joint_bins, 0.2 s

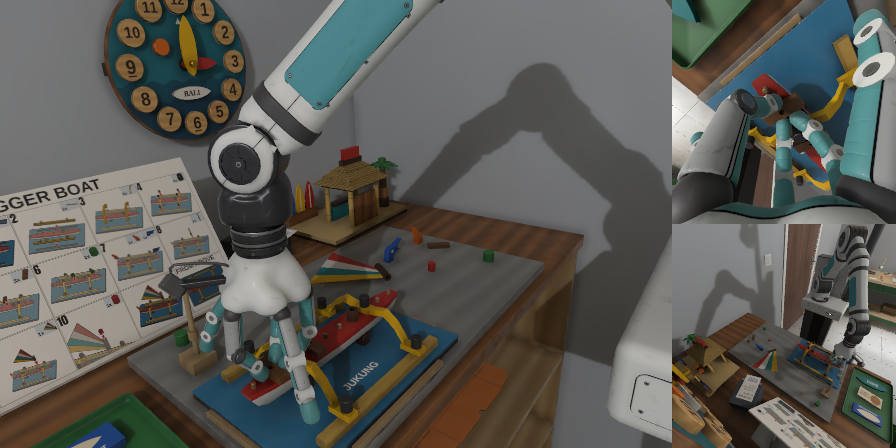R joints -36 30 104 1 45 125, 493 316 93, 1 2 -100, 0 -100 -2, 14, tips 0 -16 147, 93 -30 143, 9 12 147, -9 12 147, -99 -32 141. Torso joints 660. Base. Camera 119 589 432, 64 -69 -35, -75 -66 -6

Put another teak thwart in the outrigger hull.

128 128 128 128 128 128 23 128 124 130 128 128 128 128 130 128 128 129 128 129 128 129 128 128 128 128
